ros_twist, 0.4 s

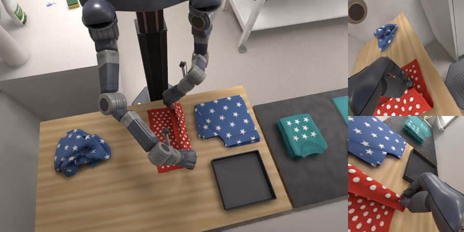R 603 24 903, -1 0 -100, 14 99 0, 0, tips 15 41 125, 21 52 126, 3 49 126, -13 47 122, -28 49 109. L 294 19 902, 0 0 -100, -9 100 0, 0, tips 13 -49 121, 21 -45 124, 5 -53 127, -13 -47 121, -28 -49 110. Base. Camera 781 -87 1852, -39 10 -92, 22 97 1

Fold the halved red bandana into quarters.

right_twist: {linear: {x: 0.000, y: -0.066, z: -0.067}, angular: {x: 0.00, y: 0.00, z: 0.00}}
right_gripper: {position: 0.000}
right_thumb: {thumb_x: 0.000, thumb_y: 0.000, thumb_z: 0.000}
right_index: {index_x: 0.000, index_y: 0.000, index_z: 0.000}
right_middle: {middle_x: 0.000, middle_y: 0.000, middle_z: 0.000}
right_ring: {ring_x: 0.000, ring_y: 0.000, ring_z: 0.000}
right_little: {little_x: 0.000, little_y: 0.000, little_z: 0.000}
left_twist: {linear: {x: 0.001, y: -0.068, z: -0.066}, angular: {x: 0.00, y: 0.00, z: 0.00}}
left_gripper: {position: 0.000}
left_thumb: {thumb_x: 0.000, thumb_y: 0.000, thumb_z: 0.000}
left_index: {index_x: 0.000, index_y: 0.000, index_z: 0.000}
left_middle: {middle_x: 0.000, middle_y: 0.000, middle_z: 0.000}
left_ring: {ring_x: 0.000, ring_y: 0.000, ring_z: 0.000}
left_little: {little_x: 0.000, little_y: 0.000, little_z: 0.000}
cmd_vel: {linear: {x: 0.000, y: 0.000}, angular: {z: 0.000}}
